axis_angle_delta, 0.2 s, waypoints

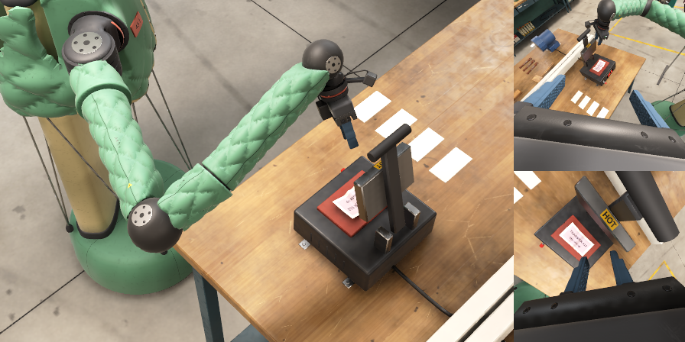R 717 -502 1277, 32 -30 -90, 23 -89 38, 37. L 740 4 1565, -4 -82 -57, -89 28 -35, 110. Camera 586 -1629 2688, -4 59 -81, 100 4 -3

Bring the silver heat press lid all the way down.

right position: 0.2 -0.9 3.3; rotation: -0.28 0.35 0.89 9.0
left position: 0.0 0.0 0.0; rotation: -0.74 -0.67 -0.01 0.1
